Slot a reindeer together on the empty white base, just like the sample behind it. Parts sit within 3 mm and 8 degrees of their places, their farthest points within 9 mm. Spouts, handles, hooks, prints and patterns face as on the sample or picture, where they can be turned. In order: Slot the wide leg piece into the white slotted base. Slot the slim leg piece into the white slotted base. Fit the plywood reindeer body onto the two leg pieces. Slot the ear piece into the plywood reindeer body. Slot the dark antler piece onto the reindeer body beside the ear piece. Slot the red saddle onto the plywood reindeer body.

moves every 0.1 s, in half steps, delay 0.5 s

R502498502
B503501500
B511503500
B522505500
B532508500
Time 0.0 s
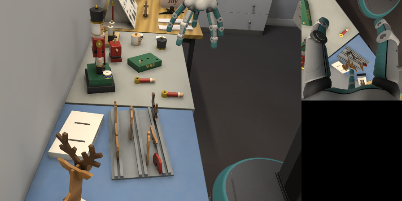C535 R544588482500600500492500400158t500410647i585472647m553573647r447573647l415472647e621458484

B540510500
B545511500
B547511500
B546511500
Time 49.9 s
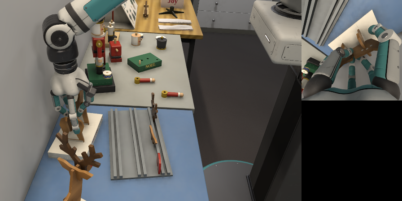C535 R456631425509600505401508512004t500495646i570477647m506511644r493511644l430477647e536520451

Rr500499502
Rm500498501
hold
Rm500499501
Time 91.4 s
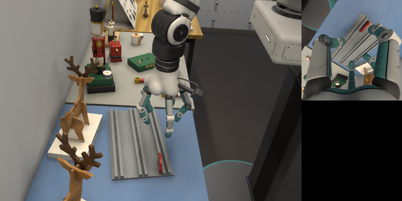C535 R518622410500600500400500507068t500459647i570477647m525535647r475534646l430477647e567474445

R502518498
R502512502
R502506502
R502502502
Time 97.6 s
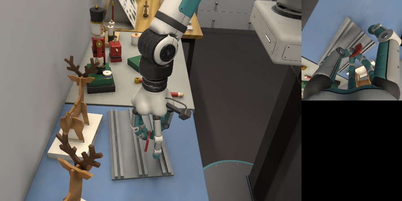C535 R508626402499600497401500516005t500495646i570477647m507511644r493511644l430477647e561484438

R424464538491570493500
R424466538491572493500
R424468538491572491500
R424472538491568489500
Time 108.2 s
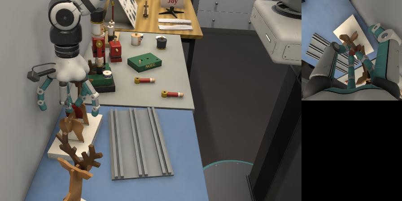C535 R455619419500600494511506599021t500482647i570477647m512514645r488514646l430477647e540508452

R503490506
R502486504m502493498r496493498
R502488502m500489496r497489497
Rm498492497r500491497
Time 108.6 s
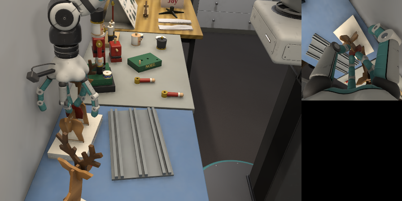C535 R455619418500600494511506599021t500482647i570477647m510516646r490515646l430477647e540508452

R502496502i501500499m498499499r502499499
hold
hold
Ri502500500
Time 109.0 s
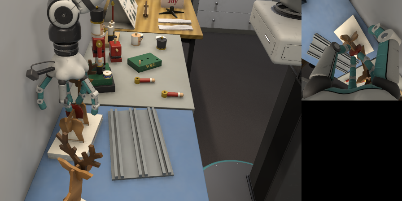C535 R455618419500600493511507599032t500482647i569477647m514523649r488524649l430477647e540506452

R502494502i503500500
R502486502i504500500
R502470502i504499500
R502452502
R502430502
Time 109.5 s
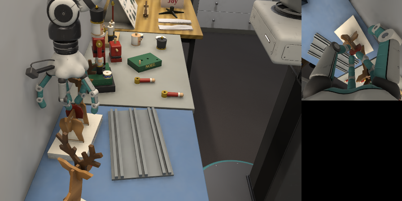C535 R455617419500600493511507599023t500482647i569477647m512516646r488516647l430477647e540506452

R502412502i501499499
R513402492i500500498
R533404474i500499498
R557422455i499500499
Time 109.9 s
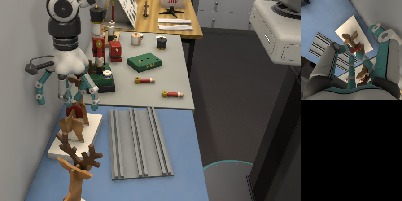C535 R455613419500600493511507599023t500482647i571477647m512516646r488516647l430477647e541504452

R574450445i499500501
R576472442
R566484448
R553488459
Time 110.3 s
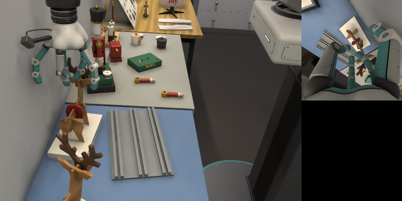C535 R457595417500600493511507599023t500482647i571477646m512516646r488516647l430477647e545495453

R542490469
R532490478
R522494485
R511496493
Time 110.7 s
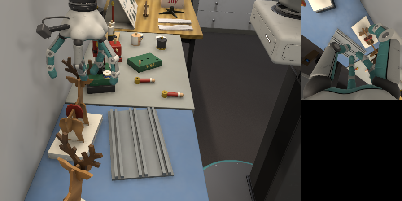C535 R471585405499600493511507599023t500482647i570477646m512516646r488516647l430477647e555483450

R506498499
hold
hold
hold
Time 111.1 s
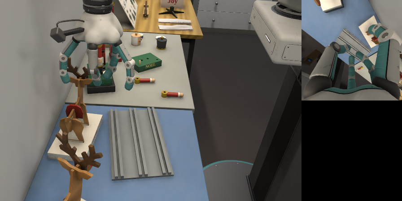C535 R479584399500600493511507599023t500482647i570477647m512516646r488516647l430477647e561479448

hold
hold
hold
hold
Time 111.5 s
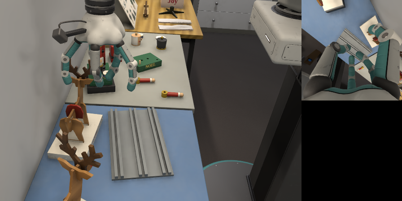C535 R480584398500600493511507599023t500482647i570477647m512516646r488516647l430477647e561478447

hold
hold
hold
hold
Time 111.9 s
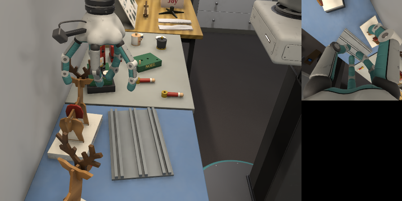C535 R480584398500600493511507599023t500482647i570477647m512516646r488516647l430477647e561478447

done
